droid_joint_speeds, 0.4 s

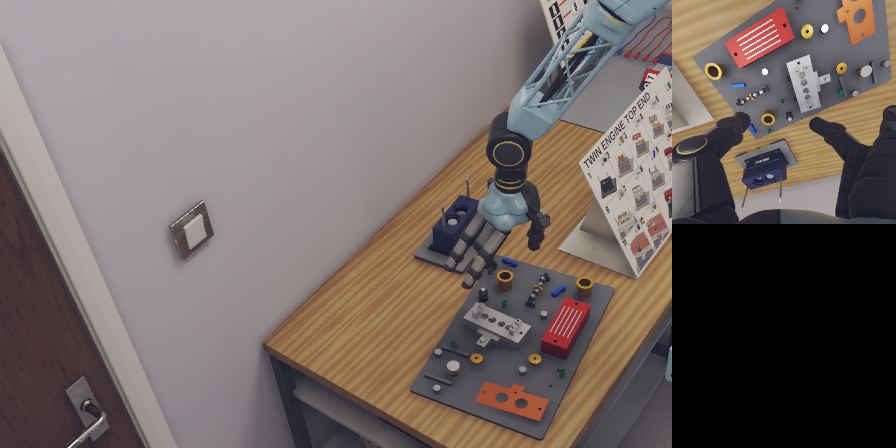R joints 13 26 27 126 -20 32 -42, 566 94 185, 0 1 -100, 33 95 1, 81, tips 0 -59 176, 30 124 157, 0 45 176, -30 125 157. Torso joints 556. Camera -174 1180 1424, 58 -50 -65, -73 -66 -14

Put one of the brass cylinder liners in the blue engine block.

[-0.15, 0.34, -0.37, -0.13, 0.01, -0.30, 0.51, 0.60, 0.000, 0.026, -0.019, 0.000, 0.000, 0.000, 0.000, -0.008, -0.012, 0.000, 0.000, 0.000, 0.000]
